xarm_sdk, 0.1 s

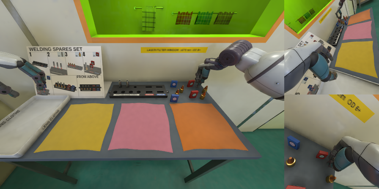R 825 -390 51, 1 0 -100, 100 -8 1, 7, tips 22 45 153, 30 69 153, 6 74 155. L 567 447 182, 0 0 -100, -66 75 0, 50, tips 21 -23 153, 30 -93 155, 5 -93 154. Base. Head 0 40. Camera 274 0 401, 76 0 -64, 0 -100 0
right.set_servo_cartesian([825.3, -389.5, 51.5, 179.6, -0.1, 85.4])
right.set_gripper_position(47)
right.move_thumb(22.1, 44.6, 152.9)
right.move_index(30.3, 69.4, 153.3)
right.move_middle(6.0, 73.6, 155.1)
left.set_servo_cartesian([567.0, 446.7, 181.7, 179.8, -0.1, -138.6])
left.set_gripper_position(356)
left.move_thumb(21.2, -22.7, 153.3)
left.move_index(29.9, -92.9, 155.0)
left.move_middle(5.4, -93.0, 154.3)
base.move(0.0, 0.0, 0.0)
head.move(0.1, 40.1)

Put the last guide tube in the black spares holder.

right.set_servo_cartesian([825.3, -389.6, 71.5, 179.6, -0.1, 85.4])
right.set_gripper_position(0)
right.move_thumb(22.0, 53.2, 151.0)
right.move_index(29.8, 65.6, 152.7)
right.move_middle(6.5, 67.6, 152.7)
left.set_servo_cartesian([567.0, 446.8, 181.9, 179.9, -0.1, -138.6])
left.set_gripper_position(357)
left.move_thumb(21.4, -22.8, 153.3)
base.move(-0.1, 0.0, 0.0)
